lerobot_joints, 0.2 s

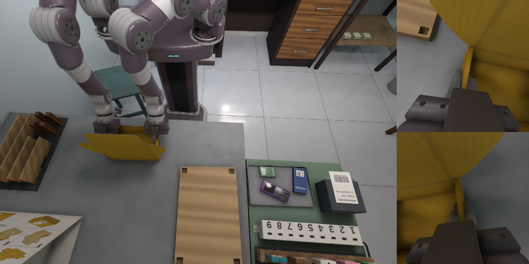R joints 3 33 73 76 -7 -40 -1, 448 -192 27, 61 4 -79, 7 -100 0, 14. L joints -37 59 28 100 37 -43 8, 434 17 28, 61 5 -79, 9 -100 1, 15. Torso joints 778. Base. Camera 730 231 799, -45 -6 -89, -10 99 -1
{"right_j1.pos": 2.9, "right_j2.pos": 33.1, "right_j3.pos": 73.3, "right_j4.pos": 75.7, "right_j5.pos": -6.6, "right_j6.pos": -39.7, "right_j7.pos": -0.7, "right_grip.pos": 15, "left_j1.pos": -37.4, "left_j2.pos": 58.9, "left_j3.pos": 27.9, "left_j4.pos": 99.8, "left_j5.pos": 36.9, "left_j6.pos": -43.0, "left_j7.pos": 7.6, "left_grip.pos": 16, "t1.pos": 778.1, "forward.pos": 0.0, "left.pos": 0.0, "turn_left.pos": 0.0}

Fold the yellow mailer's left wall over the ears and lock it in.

{"right_j1.pos": 3.3, "right_j2.pos": 33.3, "right_j3.pos": 73.7, "right_j4.pos": 75.5, "right_j5.pos": -6.9, "right_j6.pos": -40.5, "right_j7.pos": -1.0, "right_grip.pos": 11, "left_j1.pos": -37.7, "left_j2.pos": 61.3, "left_j3.pos": 28.6, "left_j4.pos": 98.2, "left_j5.pos": 36.7, "left_j6.pos": -45.5, "left_j7.pos": 8.2, "left_grip.pos": 11, "t1.pos": 776.5, "forward.pos": 0.0, "left.pos": 0.0, "turn_left.pos": 0.0}
